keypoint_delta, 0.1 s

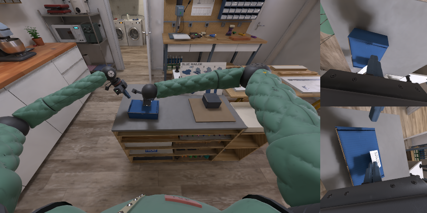R -103 519 578, -23 79 56, 4 -57 82, 0. L -237 524 625, 42 91 -2, 5 0 100, 0. Base. Camera 1429, 0 71 70, 100 0 0

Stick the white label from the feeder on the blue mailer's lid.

R499523481501498503501492510 L511503500499500505499500496 B500500500
